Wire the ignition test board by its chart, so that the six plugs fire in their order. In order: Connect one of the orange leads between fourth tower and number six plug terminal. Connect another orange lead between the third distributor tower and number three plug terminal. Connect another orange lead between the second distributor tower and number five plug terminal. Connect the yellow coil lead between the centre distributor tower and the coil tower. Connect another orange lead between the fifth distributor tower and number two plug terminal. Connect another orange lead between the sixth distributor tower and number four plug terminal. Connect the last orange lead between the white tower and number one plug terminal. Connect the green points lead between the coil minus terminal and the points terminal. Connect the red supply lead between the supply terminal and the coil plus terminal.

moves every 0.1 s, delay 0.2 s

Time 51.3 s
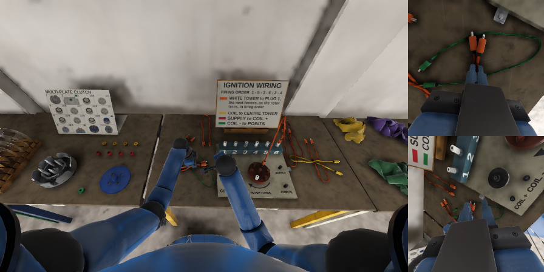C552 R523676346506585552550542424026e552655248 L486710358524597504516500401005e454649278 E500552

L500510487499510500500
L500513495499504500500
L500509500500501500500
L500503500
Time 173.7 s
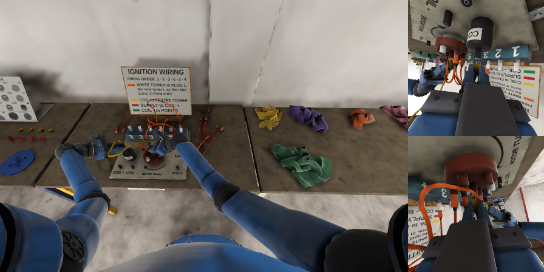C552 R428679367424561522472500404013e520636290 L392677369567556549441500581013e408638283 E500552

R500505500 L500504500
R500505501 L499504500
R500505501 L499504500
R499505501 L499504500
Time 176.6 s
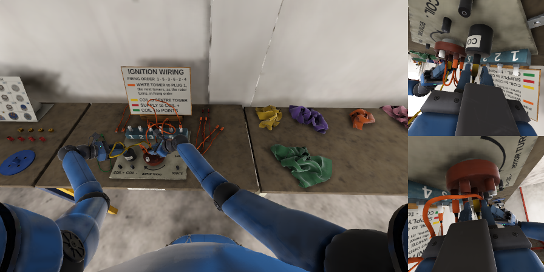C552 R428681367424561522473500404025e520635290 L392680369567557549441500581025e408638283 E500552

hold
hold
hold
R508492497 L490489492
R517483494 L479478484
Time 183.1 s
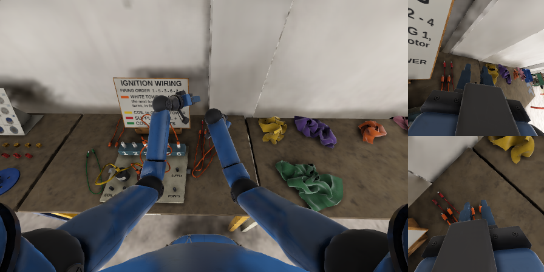C552 R531667396535581547581500441025e536638295 L491629411554545571580447472025e452638297 E500552

hold
R500508498 L515503503497506504500
R500518497 L531507506494514509500
R500526498 L540513507491521512500
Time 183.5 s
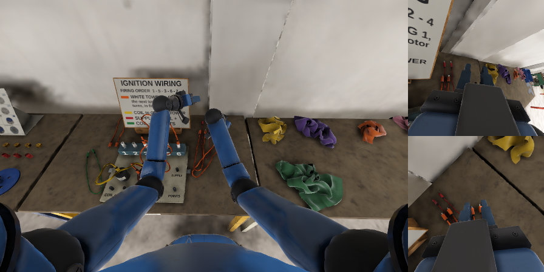C552 R531667396535581547581500441025e536638295 L491629411555546570580448472025e452638298 E500552

R500529500 L541520506490525514500
R500528500 L531530503492522510500
R500525499 L518538501495514506500
R500520499 L507535499498507502500
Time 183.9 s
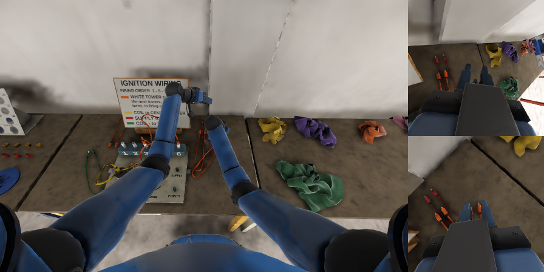C552 R530680395535581547581500441025e536640292 L509639414564565541575457450025e458622314 E500552

R499514499 L501526498
R499507499 L499514499500500500500
hold
L500500500
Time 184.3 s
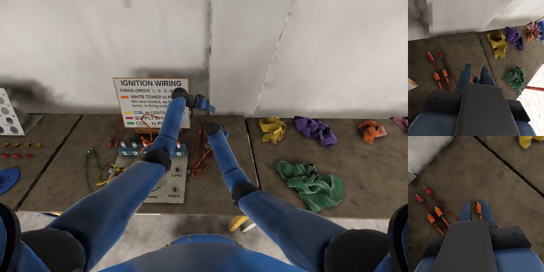C552 R531687395535581547581500441025e537640292 L511651414565567535573457446025e459621315 E500552

hold
hold
hold
R500513498499500501500
R499528496
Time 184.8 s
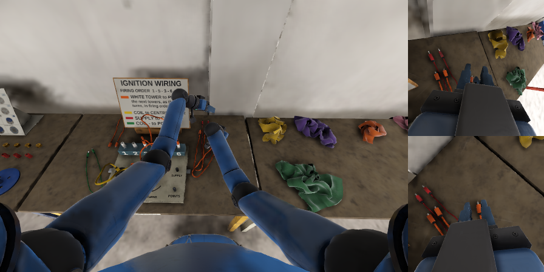C552 R530687395535581547581500441025e537640292 L511651414565567535573458446025e459621315 E500552

R499533496499499501500
R499530497499499502500
R499523499
R499515499
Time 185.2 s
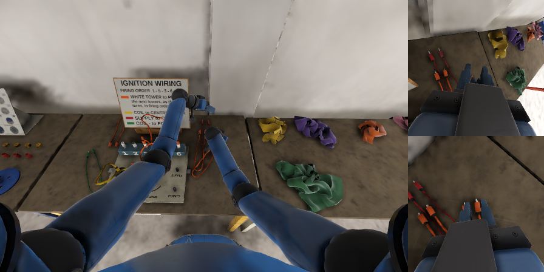C552 R530698394533582546581500442025e537640292 L511651414565567535573458446025e459621315 E500552

R499507499
R500502499
hold
hold
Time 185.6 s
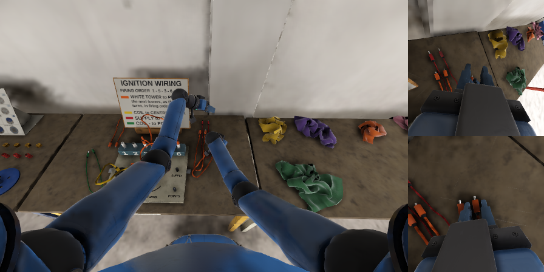C552 R530704394533583546581500442025e537640293 L511651414565567535573458446025e459621315 E500552

R500500500499500500475
hold
R500500500500500500500
hold
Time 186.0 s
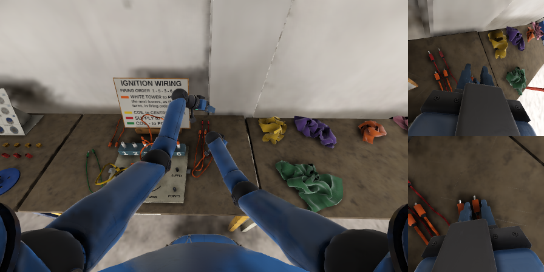C552 R530704394533583545581500442025e537639293 L511651414565567535573458446025e459621315 E500552

hold
hold
hold
hold
hold
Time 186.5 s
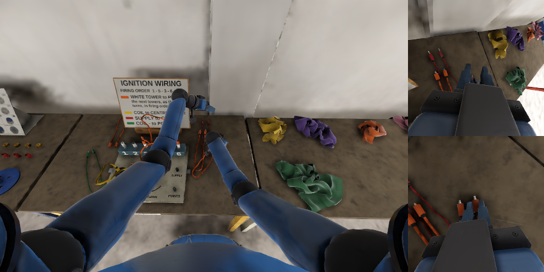C552 R530704394533583545581500442014e537639293 L511651414565567535573458446025e459621315 E500552

hold
R503489497501500501500 L510501489502499505500
R508478494502500503500 L520504478505498510500
R519479487505501510500 L526513471510498516500
R529485480509501517500 L527521470514499520500
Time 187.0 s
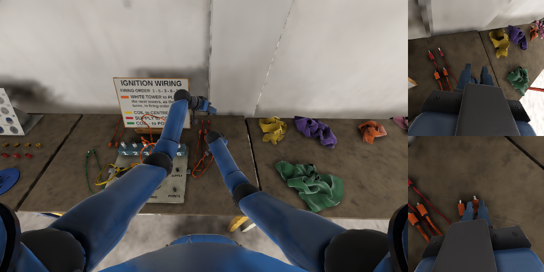C552 R531701393532583546581502442014e538640291 L514652410561570537575463446025e461623312 E500552

R531491478512500519500 L519537478514501518500
R528493480514500517500 L508551490512502514500
R522495485512500512500 L501554498507501508500
R516497489508500507500 L498549500
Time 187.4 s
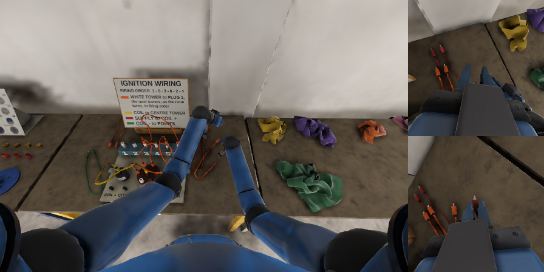C552 R543694384510579560576533444014e549652270 L523668401540575553581497442025e467636297 E500552

R509499494504500504500 L498539500500500500500
L499528500
R501499500 L500514500
L500504500
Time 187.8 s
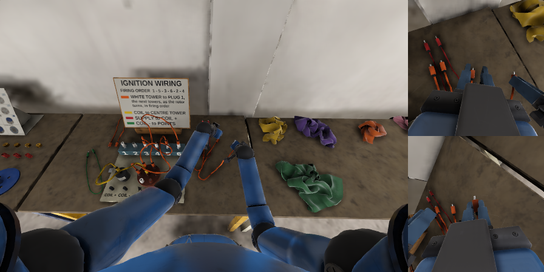C552 R548694381504575566574543447014e553654262 L523684400539574554581500441025e468637295 E500552

L500500500
hold
hold
L499514500500496500500
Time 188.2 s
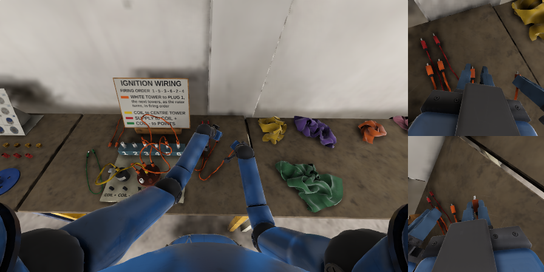C552 R548694381504575566574543447014e552654262 L523686400539574554581500441025e468637295 E500552

L498528499500492499500
L498532499501492499500
L498530500501494500500
L499523500
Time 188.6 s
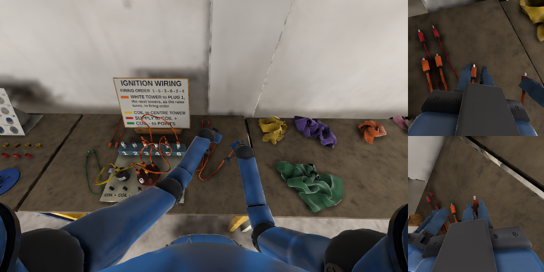C552 R548694381504575566574543447014e552654262 L522694400535574557585500448025e469637295 E500552

L500516499500499500500
L500508499
hold
hold
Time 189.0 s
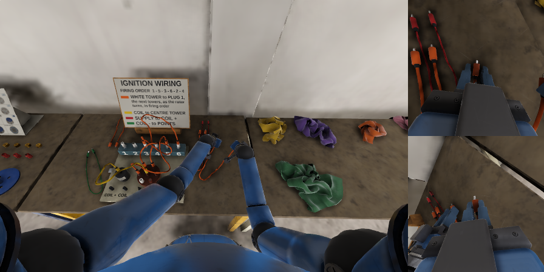C552 R548693381504575566574543447014e552654262 L522703400533574559587500451025e471635297 E500552

hold
L500502500500500500475
hold
hold
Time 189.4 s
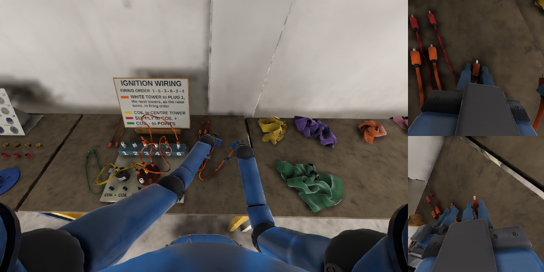C552 R548694381504575566574543447014e552654262 L522703400533574559587500451025e471635297 E500552

hold
hold
hold
L500502500
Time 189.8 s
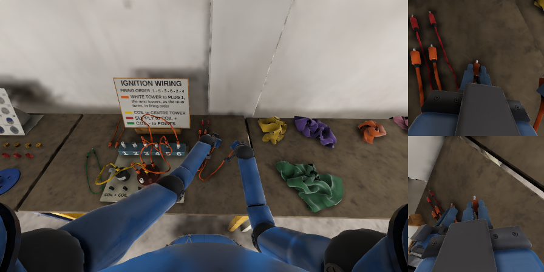C552 R548693381504575566574543447014e552654263 L522703400533573559587500451014e471635297 E500552

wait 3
R500487500 L500485500
R499473500 L500467500499500500500
R497461499500501502500 L499451501499499499500
R493454496500501504500 L496443500499497498500
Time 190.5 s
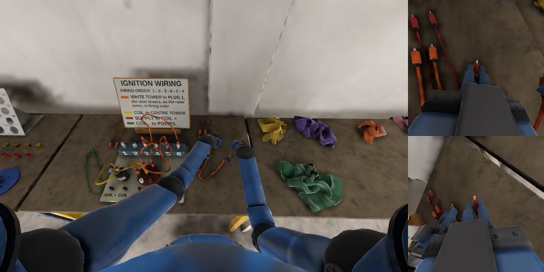C552 R548691381504575566574543447014e552654262 L522701400533574559587500451013e470636296 E500552

R487452494500502507500 L491440498497491494500
R481453492500503511500 L485441498494486491500
R477453491499503514500 L477443497492482488500
R475454490499504515500 L472445497491479486500
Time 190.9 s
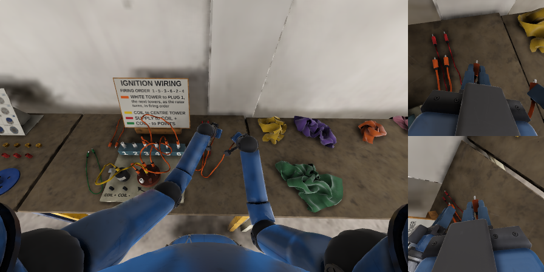C552 R544670379499575566568549446014e551653266 L519675400532574559591493460013e467639293 E500552

R473455489498504516500 L469447496490476484500
R472455488497504518500 L468446495489474482500
R472455488496504519500 L469447495489473481500
R471455487495505519500 L469447495489472481500
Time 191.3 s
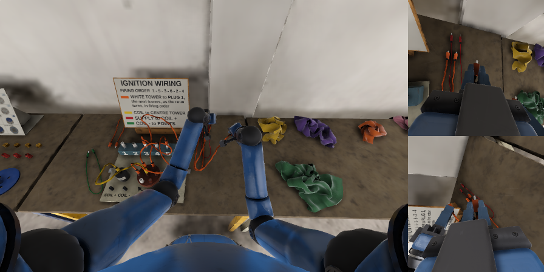C552 R534652375488574566555560442014e550652269 L509654398529575559595472489013e465639294 E500552

R468458486493505520500 L468449495489472480500
R464463484492505520500 L467451495490472479500
R458472481491505520500 L463458495490472479500
R453481478490504520500 L458465494490472479500
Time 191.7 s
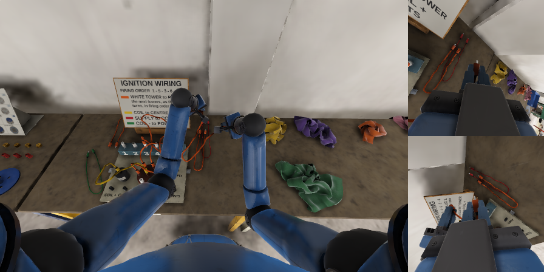C552 R520631368469573561528568432014e546647281 L493629395527576558575445537013e460634302 E500552

R451489476489504520500 L452475492490472479500
R450495476488504520500 L448485490491472479500
R450498475487504519500 L445492490491472478500
R450499475487504517500 L444497490491473478500
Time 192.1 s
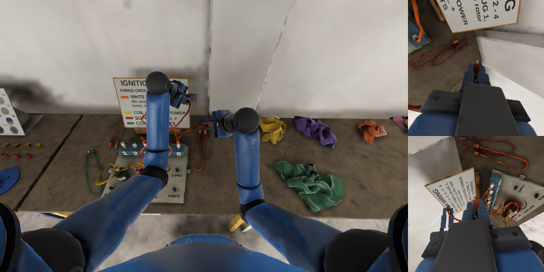C552 R502624360454571554506563423014e542646282 L477616393527576559538436566013e454631306 E500552

R451499475486503516500 L443499490492473478500
R451499476486503515500 L441499490492473478500
R451499476486503514500 L441499490492474478500
R452501475486502513500 L440499490493475479500
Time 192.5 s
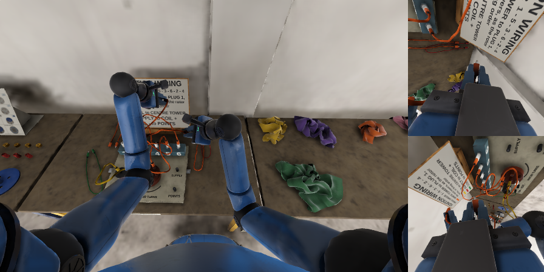C552 R480623349439566543486545412014e537647279 L452614388528575560485441580013e441633304 E500552

R454508476486502512500 L440500489493476480500
R458518478486502510500 L440501489494478480500
R470531484488501509500 L442505490495480482500
R483543490489501508500 L446513491495481483500
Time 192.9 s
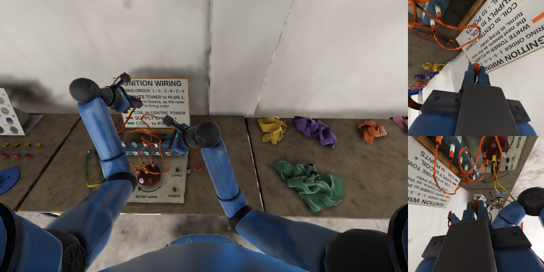C552 R456626337427561531475518405014e532648273 L422614383529572563435466568013e422634299 E500552

R493549495492501506500 L459530493495483485500
R499551499495501503500 L474546495496485487500
R502552501 L488556497497489490500
R502553500 L496560499498492493500
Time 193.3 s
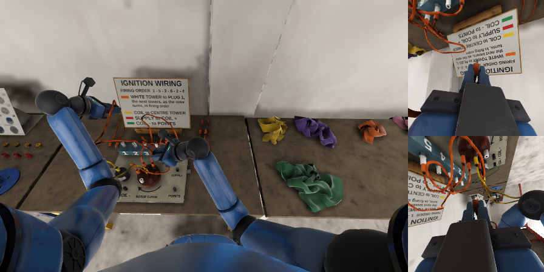C552 R449642333422558523473502404014e537651267 L403621380529570565415488551013e416636293 E500552

R501552500 L500561499499495496500
R498548501 L501559499
R490539503500500500500 L500555499
R482527505 L500550499
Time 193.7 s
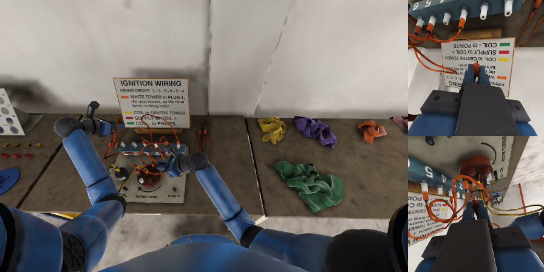C552 R449665333421558523472500404014e542654259 L399647379529569567408500540013e421644282 E500552

R479512506 L500540500
R480502505 L500530500
R488498503 L500516499
hold
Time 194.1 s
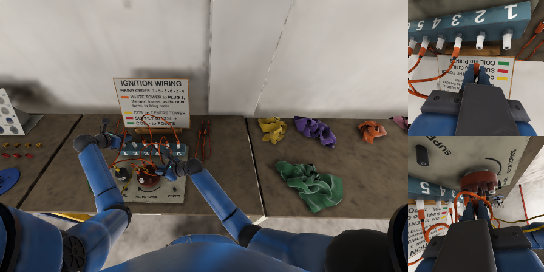C552 R441678336421558522472500404014e538652262 L399670379529568567408500540013e426648275 E500552

hold
hold
R500500500
hold
